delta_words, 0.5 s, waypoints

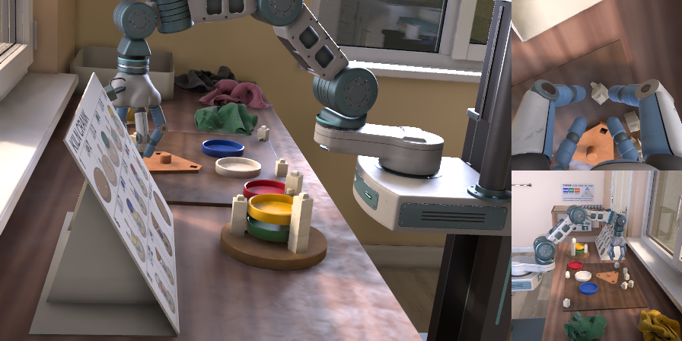R -212 425 1372, 1 100 0, -49 1 87, 51, tips 0 -35 158, 35 0 157, 0 35 157, -35 0 158. Camera 509, 3 31 95, 100 -9 0

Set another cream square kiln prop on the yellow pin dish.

R left 7 down 8 tipleft 1 open 1t500499500i500500500m500501500r500500500
